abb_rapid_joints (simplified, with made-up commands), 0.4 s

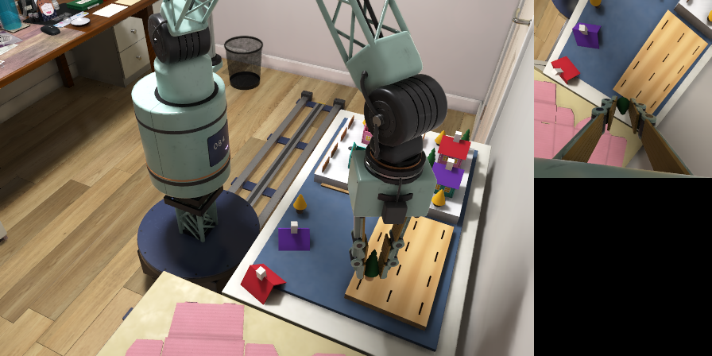R joints 31 39 92 0 48 -147, 744 -437 939, 2 -1 -100, 90 44 1, 30. Torso joints 51. Camera 808 -1013 1629, -33 68 -66, 90 44 0
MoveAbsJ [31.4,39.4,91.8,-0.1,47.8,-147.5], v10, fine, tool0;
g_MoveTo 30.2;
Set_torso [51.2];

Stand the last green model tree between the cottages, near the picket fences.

MoveAbsJ [25.2,31.2,103.7,-0.2,45.2,-134.9], v400, fine, tool0;
g_MoveTo 27.7;
